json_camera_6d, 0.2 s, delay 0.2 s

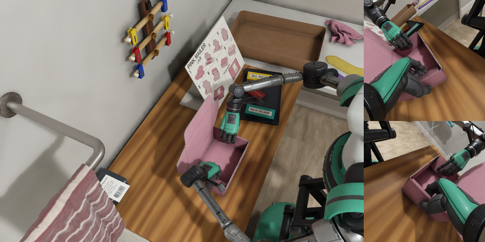R 219 79 1385, 4 62 78, -24 77 -60, 4, tips 15 38 124, 21 58 124, 4 55 125, -12 51 120, -28 56 109. L 125 244 1261, 13 65 75, -51 70 -51, 39, tips 15 -21 125, 21 -74 126, 4 -76 125, -12 -72 122, -27 -74 109. Base. Camera 1195, -4 -62 -79
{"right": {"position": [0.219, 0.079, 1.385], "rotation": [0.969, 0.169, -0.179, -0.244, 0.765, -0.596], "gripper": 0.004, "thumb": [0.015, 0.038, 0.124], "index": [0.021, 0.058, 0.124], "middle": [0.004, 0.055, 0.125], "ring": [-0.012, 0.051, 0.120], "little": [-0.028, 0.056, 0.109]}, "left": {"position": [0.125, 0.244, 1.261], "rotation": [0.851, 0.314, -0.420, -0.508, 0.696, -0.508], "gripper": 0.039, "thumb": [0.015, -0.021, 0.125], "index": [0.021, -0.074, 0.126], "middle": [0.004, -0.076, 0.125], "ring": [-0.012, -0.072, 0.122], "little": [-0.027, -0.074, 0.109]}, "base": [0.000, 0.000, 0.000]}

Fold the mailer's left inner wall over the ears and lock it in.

{"right": {"position": [0.219, 0.082, 1.389], "rotation": [0.970, 0.165, -0.181, -0.242, 0.766, -0.596], "gripper": 0.000, "thumb": [0.013, 0.060, 0.115], "index": [0.020, 0.045, 0.118], "middle": [0.004, 0.051, 0.124], "ring": [-0.011, 0.046, 0.118], "little": [-0.028, 0.056, 0.109]}, "left": {"position": [0.121, 0.253, 1.265], "rotation": [0.789, 0.248, -0.562, -0.513, 0.769, -0.381], "gripper": 0.027, "thumb": [0.016, -0.029, 0.123], "index": [0.021, -0.068, 0.124], "middle": [0.004, -0.072, 0.125], "ring": [-0.012, -0.070, 0.122], "little": [-0.027, -0.070, 0.109]}, "base": [0.000, 0.000, 0.001]}
